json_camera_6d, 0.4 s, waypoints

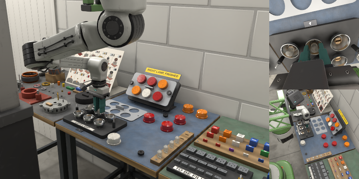R -173 97 1317, -2 94 34, 78 23 -58, 27. Base. Camera 613, 2 -94 -35
{"arm": {"position": [-0.173, 0.097, 1.317], "rotation": [0.622, -0.258, 0.739, 0.783, 0.227, -0.580], "gripper": 0.027}, "base": [0.000, 0.000, 0.000]}

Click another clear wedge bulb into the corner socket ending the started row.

{"arm": {"position": [-0.152, 0.061, 1.290], "rotation": [0.621, -0.259, 0.739, 0.783, 0.227, -0.579], "gripper": 0.027}, "base": [0.000, 0.000, 0.000]}
